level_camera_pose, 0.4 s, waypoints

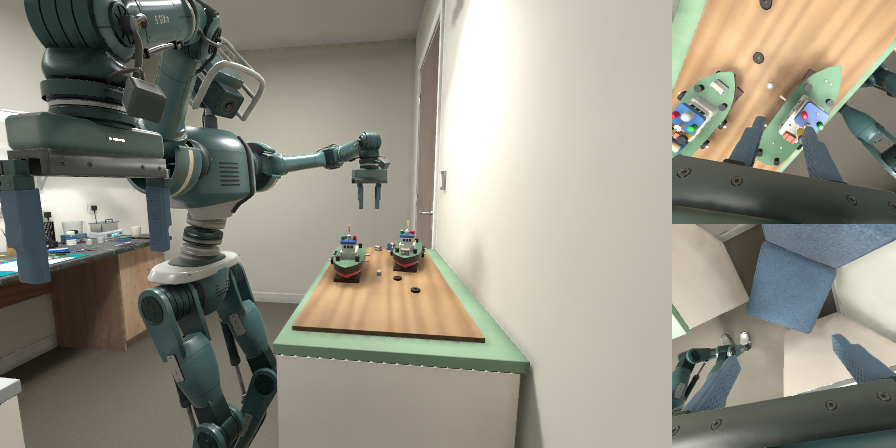R -224 66 295, 0 100 0, -28 0 -96, 110. L 111 72 1024, 0 100 0, -97 0 -23, 45. Base. Camera 330, 0 13 99, 100 0 0
R444516324500600500472500404110 L528518506500600500403500477045 B500500500

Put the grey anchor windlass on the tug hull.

B486566431
